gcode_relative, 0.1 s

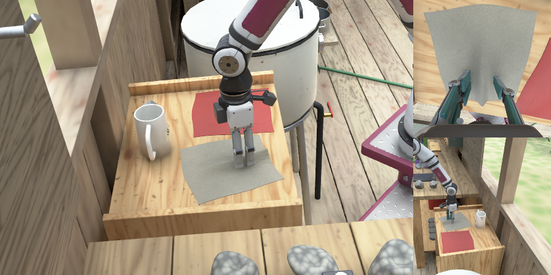R 624 -310 830, 0 0 -100, -54 -84 0, 47. Camera 1289 338 1590, -52 -60 -61, -69 71 -10

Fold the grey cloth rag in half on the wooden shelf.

G91 G1 X1.4 Y-1.5 Z-3.0
